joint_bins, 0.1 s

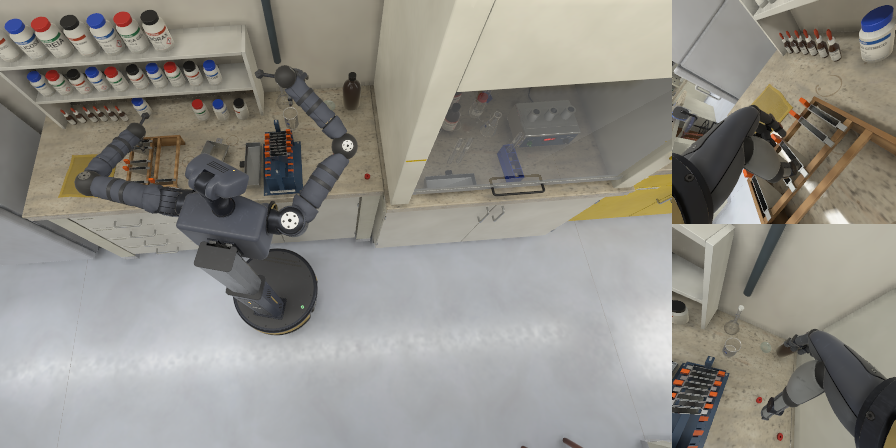R joints 106 28 -69 85 -109 98 -128, 599 -118 478, 0 0 -100, 100 0 0, 96, tips 15 -12 123, 21 106 124, 4 106 125, -13 107 122, -28 104 102. L joints 23 92 -39 99 52 -81 102, 401 636 155, -3 1 -100, -8 -100 -1, 27, tips 16 -17 125, 15 -76 125, 7 -43 74, -10 -40 66, -22 -39 60. Torso joints 838. Base. Camera -382 -475 1690, 35 7 -93, 18 -98 -1

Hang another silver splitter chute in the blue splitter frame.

128 128 128 128 128 128 128 255 128 128 128 128 128 128 128 128 128 128 128 128 128 128 128 126 131 125 119 135 130 136 73 128 128 128 128 128 128 128 128 128 128 128 128 128 128 128 128 128 128 128
